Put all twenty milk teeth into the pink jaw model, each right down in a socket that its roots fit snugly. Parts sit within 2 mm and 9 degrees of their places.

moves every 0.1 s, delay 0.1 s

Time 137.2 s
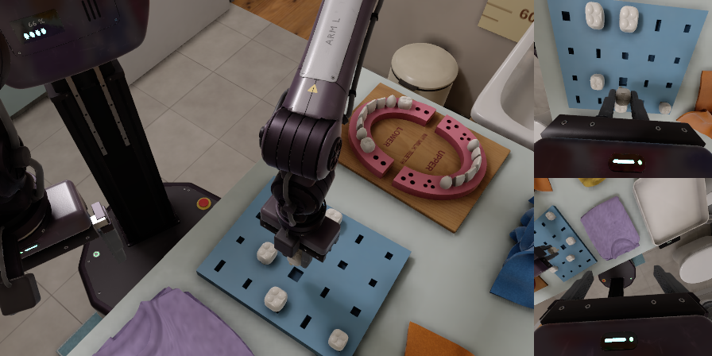C555 R442629303501600500413501450110e376549325 L508687337500600500583500444026e534594401

L520495515500515500500e505481514
L529498523500522500500
L538501529500526501500
L544502533501528501500
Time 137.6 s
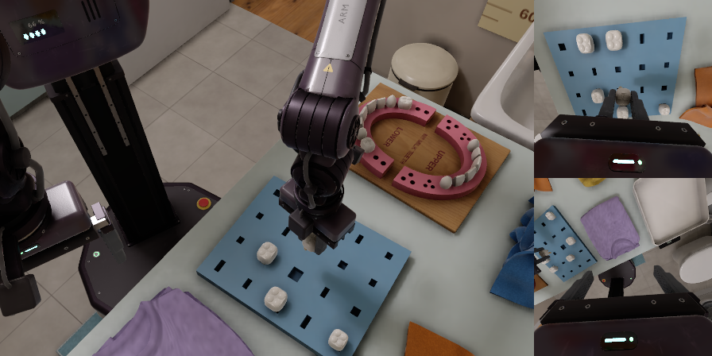C555 R442629303501600500413501450110e377549325 L517684344501600500568500427026e538589409

L546502536501529500500
L546502536500530500500
L546503536500530500500
L546503535500530500500
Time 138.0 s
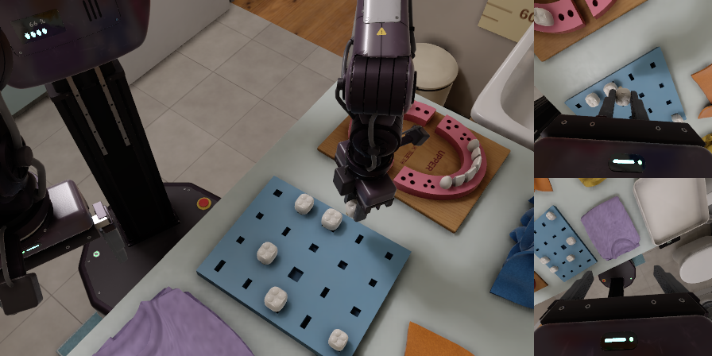C555 R442629303501600500413501450110e376549325 L536684360500600500530500405026e542588427

L546502535500530500500
L546503536501530500500
L546503536501530500500
L547503535500530500500
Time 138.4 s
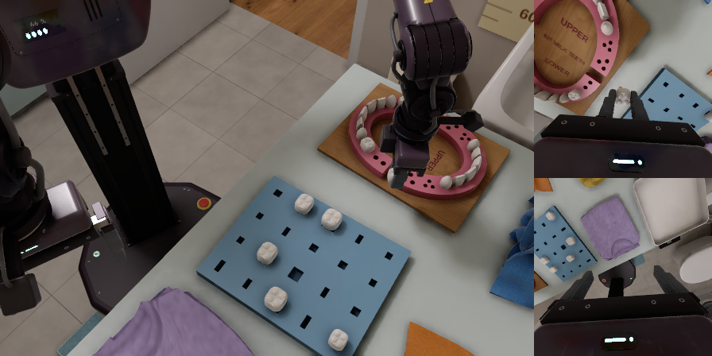C555 R442629303501600500413501450110e376549325 L556685377500600500484500401026e543589441

L547504536500529500500
L547505536501529500500
L548504535500530500500e497508523
L547504535500530500500e497509519
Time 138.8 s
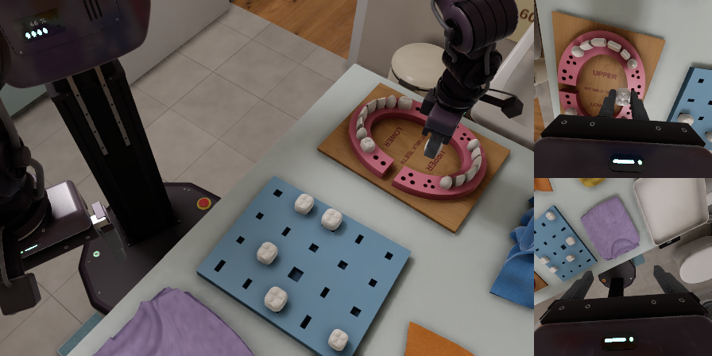C555 R442629303501600500413501450110e376549325 L576685394500600500443500418026e543591449

L543504533501527500500
L537504526501523500500
L528504518500517500500
L518504512500511500500
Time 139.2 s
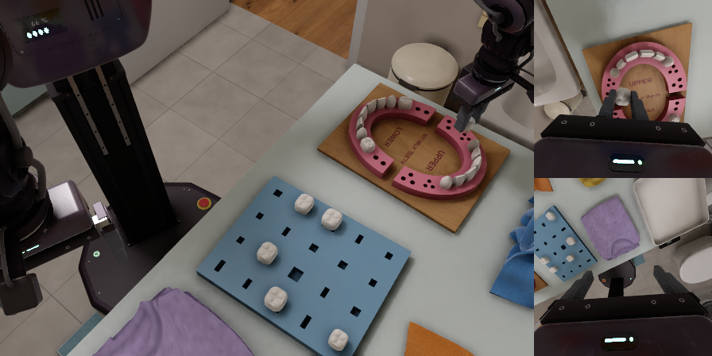C555 R442629303501600500413501450110e376549325 L594685408500600500415500448026e543593448

L510503506500505500500
L506502501
hold
hold
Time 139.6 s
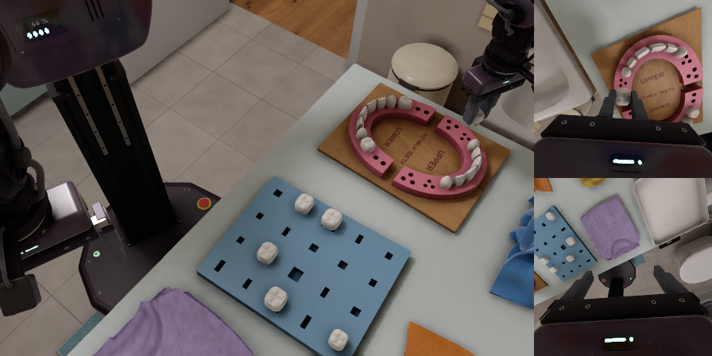C555 R442629303501600500413501450110e375549325 L598685412500600500410500457026e543594448

L504512499
L504520499
L505524499e498505512
L505523499e497507514
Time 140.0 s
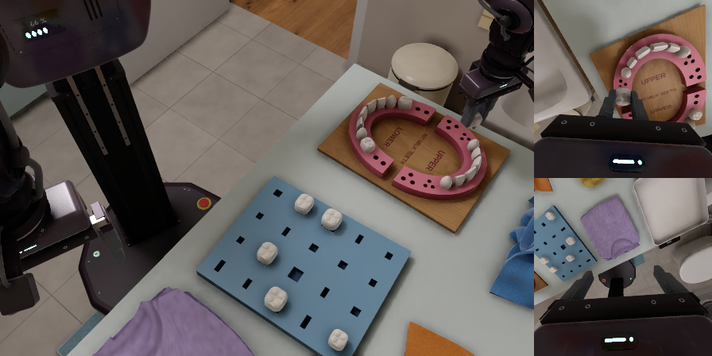C555 R442629303501600500413501450110e376549325 L598689412500600500409500457026e543595446

L505520499500500500500
L504516499
L503514499
L503513500
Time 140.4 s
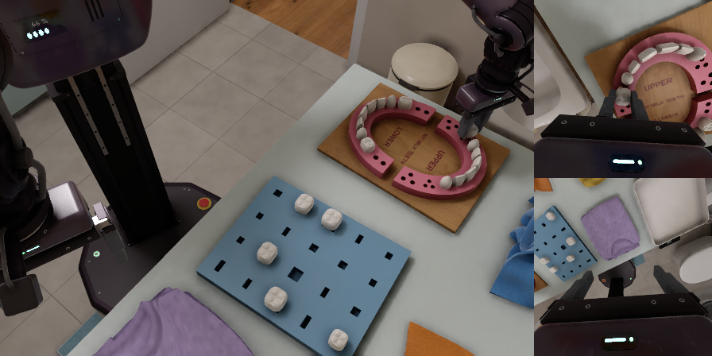C555 R442629303501600500413501450110e376549325 L598697412500600500409500458026e543599444

L504512499
L504512500
hold
hold
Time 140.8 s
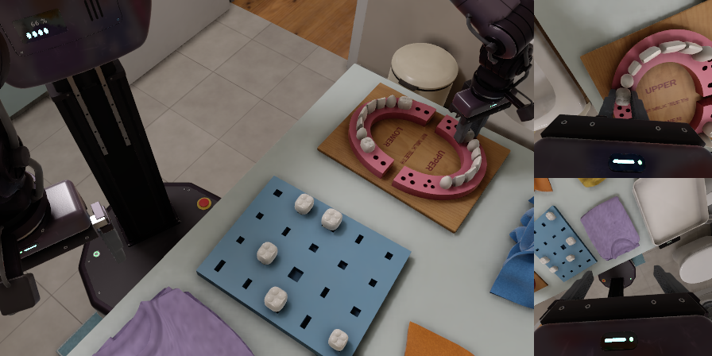C555 R442629303501600500413501450110e376549325 L598700412501600500409501458026e543601443

L504506499501500501516
hold
hold
hold
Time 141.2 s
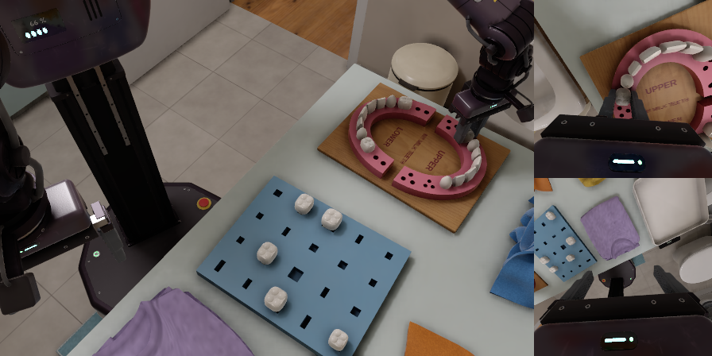C555 R442629303501600500413501450110e376549325 L598700412500600500409501458026e544601442

hold
hold
L504502500
L504493500
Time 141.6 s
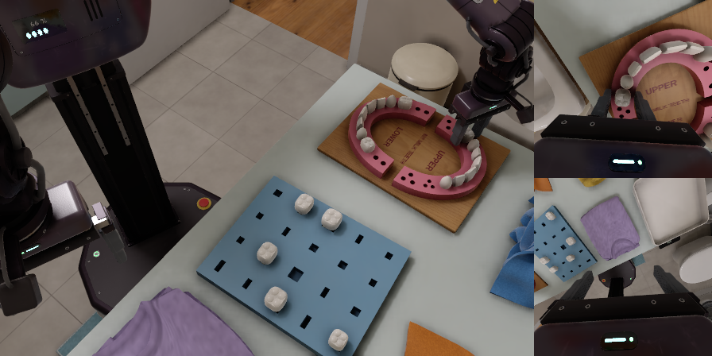C555 R442629303501600500413501450110e376549325 L598701412500600500409500458042e544601442

L503482499
L500477495500501500500
L496479490500503501500
L489485480500507501500
